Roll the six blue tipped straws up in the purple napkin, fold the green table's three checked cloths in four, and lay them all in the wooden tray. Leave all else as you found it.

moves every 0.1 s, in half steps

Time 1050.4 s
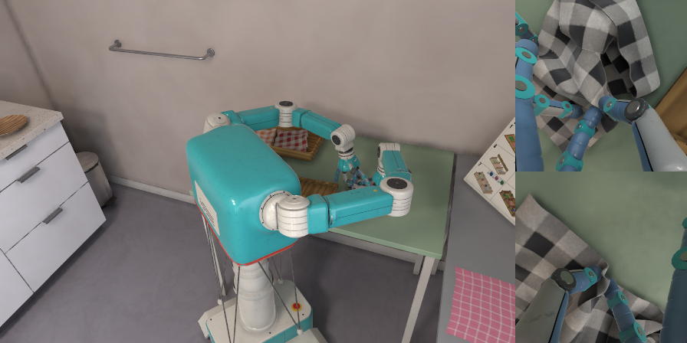C539 R599770534497600502432500427002t500492624i593500612m500507625r404500609e584705463 L573761545520597486433503426000t500506623i576500622m500493624r425500622e513711606

Rt500507499m500491500
Rt500506498m500491498
Rt500511494i503500498m500483492r502500501
Rt500519488i499500500m500471484r505500504
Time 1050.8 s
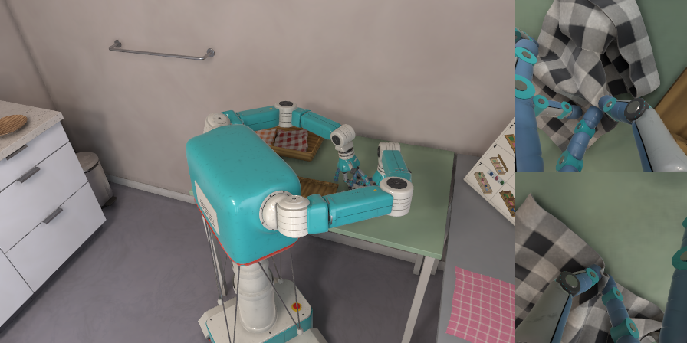C539 R599769535497600502432500427000t500492626i593500612m500506627r404500609e584705463 L573761545520597486433503426000t500506623i576500622m500493624r425500622e513711606

Rt500524484i497500503m500464476r505500504
Ri495500504r505500504
Ri495500504r505500504
Ri495500504r506500504
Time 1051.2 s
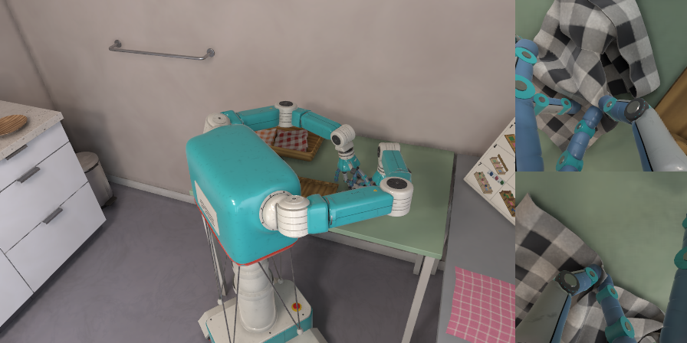C539 R598770534497600502432500427000t500491626i590500614m500502626r410500613e584705463 L573761545520597486433503426000t500506623i576500622m500493624r425500622e513711606

Rt500523485i494500504m500469479r506500504 Lt500479485m500530476
R500496500500502500500t500522486i496500503m500471481r506500504 L500496500t500481487m500528480
R499492502t500521487m500473483r506500503 Lt500483488m500525482
R500488503t500520488m500474484r506500503 L499494502t500484490m500524484
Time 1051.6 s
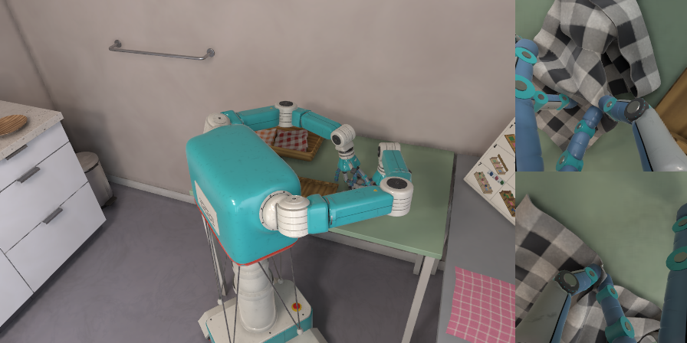C539 R599769534497600502432500427000t500491626i585500618m500502626r417500618e584705463 L573761545520597486433503426000t500506623i576500622m500493624r425500622e513711605

R502484504500502503500i500500499m500475485r506500503 L499494502t500485490m500523485
R504482505502502504500m500476485r505500502 L499494502t500485491m500522486
R505482506t500519489m500476486r504500502 L502494501t500486492m500521487
R505482506502502501500 L502494501
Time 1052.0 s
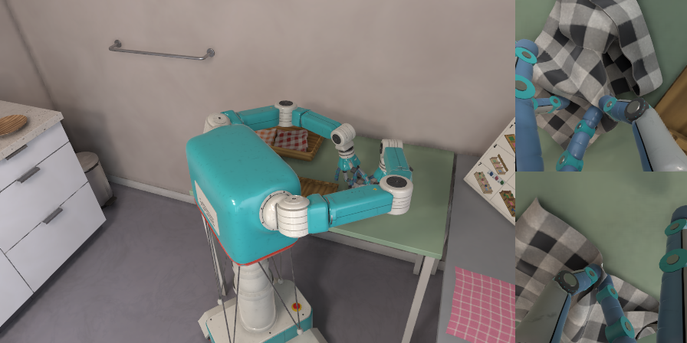C539 R599767536495600503431499428000t500491626i582500620m500502626r423500621e584704464 L574760546520597486433503426000t500506623i576500622m500493624r425500622e513711606

R502482507m500477486 L500494500m500520487
R504482505500502503500 L499494502
R504480505 L500494503t500487492
R504482505502502501500 L500494503m500520488
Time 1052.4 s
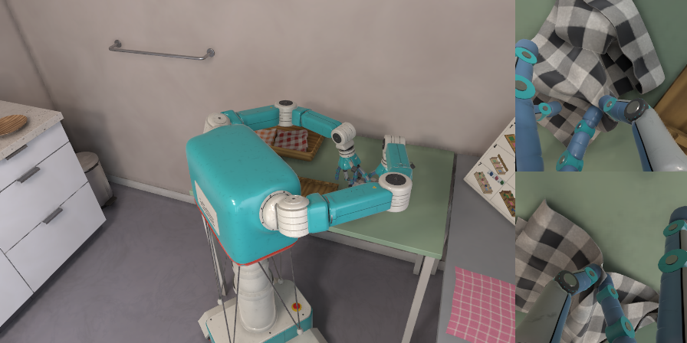C539 R601763537494600503430498429000t500491626i581500620m500503626r425500622e583703466 L574759546520597486433503426000t500506624i576500622m500493624r425500622e513711606

R504484505502502501500m500477487
R502486504502502501500e499490504 L500496500
R499490502 L500496500m500519488
R500494500
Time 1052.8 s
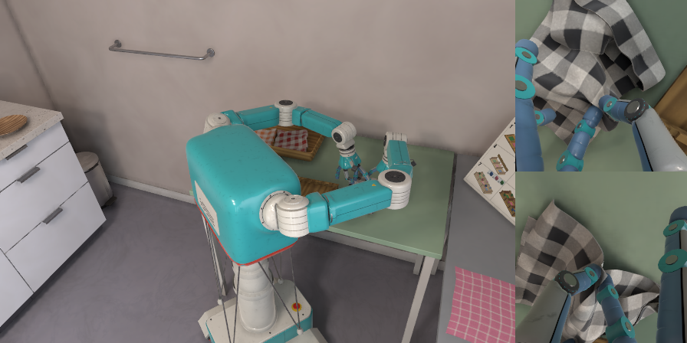C539 R601760538493600504429498430000t500491626i581500620m500503626r425500622e583701467 L574759547520597486433503425000t500506624i576500622m500493624r425500622e513710606

hold
hold
R498496499
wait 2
R498500499
R498504499
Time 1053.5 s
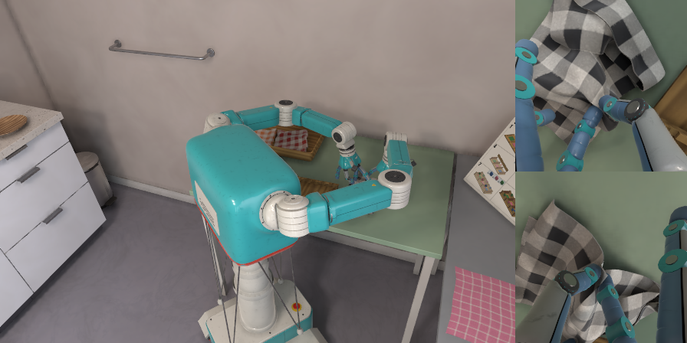C539 R601760538493600505429498430000t500491626i581500620m500503626r425500622e583701467 L574759547520597486433503426000t500506624i576500622m500493624r425500622e513710606

R498506499
R498508499498500499500
R497512498
R497514498500500497500
